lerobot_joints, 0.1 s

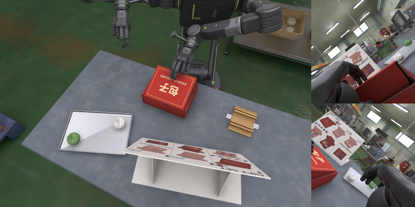R joints 103 91 -59 127 79 -62 32, 462 -352 204, 42 6 -90, 89 14 43, 66, tips 15 6 125, 24 87 125, 6 87 125, -10 40 66, -21 39 60. L joints 124 5 -111 111 25 -77 113, 543 -115 102, 61 -18 -77, -74 22 -64, 43, tips 15 -18 124, 24 -77 125, 6 -75 125, -10 -41 64, -21 -39 58. Torso joints 168. Base. Camera 1151 -68 857, -50 -13 -85, -17 98 -5
{"right_j1.pos": 102.7, "right_j2.pos": 91.4, "right_j3.pos": -58.7, "right_j4.pos": 126.9, "right_j5.pos": 79.3, "right_j6.pos": -62.0, "right_j7.pos": 32.3, "right_grip.pos": 69, "right_thumb_x.pos": 14.8, "right_thumb_y.pos": 6.2, "right_thumb_z.pos": 124.7, "right_index_x.pos": 23.6, "right_index_y.pos": 86.9, "right_index_z.pos": 125.4, "right_middle_x.pos": 6.2, "right_middle_y.pos": 87.4, "right_middle_z.pos": 125.5, "right_ring_x.pos": -9.8, "right_ring_y.pos": 39.9, "right_ring_z.pos": 66.3, "right_little_x.pos": -21.4, "right_little_y.pos": 39.4, "right_little_z.pos": 59.8, "left_j1.pos": 123.7, "left_j2.pos": 5.4, "left_j3.pos": -111.4, "left_j4.pos": 111.0, "left_j5.pos": 25.2, "left_j6.pos": -76.7, "left_j7.pos": 112.9, "left_grip.pos": 44, "left_thumb_x.pos": 14.8, "left_thumb_y.pos": -18.3, "left_thumb_z.pos": 124.2, "left_index_x.pos": 23.8, "left_index_y.pos": -76.7, "left_index_z.pos": 125.3, "left_middle_x.pos": 6.5, "left_middle_y.pos": -75.4, "left_middle_z.pos": 125.3, "left_ring_x.pos": -9.8, "left_ring_y.pos": -40.9, "left_ring_z.pos": 63.8, "left_little_x.pos": -21.5, "left_little_y.pos": -39.5, "left_little_z.pos": 57.8, "t1.pos": 168.1, "forward.pos": 0.0, "left.pos": 0.0, "turn_left.pos": 0.0}

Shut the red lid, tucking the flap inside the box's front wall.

{"right_j1.pos": 102.6, "right_j2.pos": 91.4, "right_j3.pos": -58.8, "right_j4.pos": 126.9, "right_j5.pos": 79.2, "right_j6.pos": -61.9, "right_j7.pos": 32.3, "right_grip.pos": 69, "right_thumb_x.pos": 14.9, "right_thumb_y.pos": 6.3, "right_thumb_z.pos": 124.8, "right_index_x.pos": 23.6, "right_index_y.pos": 86.8, "right_index_z.pos": 125.4, "right_middle_x.pos": 6.1, "right_middle_y.pos": 87.5, "right_middle_z.pos": 125.5, "right_ring_x.pos": -9.8, "right_ring_y.pos": 40.0, "right_ring_z.pos": 66.6, "right_little_x.pos": -21.1, "right_little_y.pos": 39.5, "right_little_z.pos": 60.1, "left_j1.pos": 123.6, "left_j2.pos": 5.3, "left_j3.pos": -111.6, "left_j4.pos": 110.9, "left_j5.pos": 25.3, "left_j6.pos": -76.5, "left_j7.pos": 112.9, "left_grip.pos": 43, "left_thumb_x.pos": 15.1, "left_thumb_y.pos": -18.8, "left_thumb_z.pos": 124.2, "left_index_x.pos": 23.7, "left_index_y.pos": -76.7, "left_index_z.pos": 125.3, "left_middle_x.pos": 6.5, "left_middle_y.pos": -74.1, "left_middle_z.pos": 125.1, "left_ring_x.pos": -9.9, "left_ring_y.pos": -40.9, "left_ring_z.pos": 63.8, "left_little_x.pos": -21.0, "left_little_y.pos": -39.5, "left_little_z.pos": 57.4, "t1.pos": 168.6, "forward.pos": 0.0, "left.pos": 0.0, "turn_left.pos": 0.0}
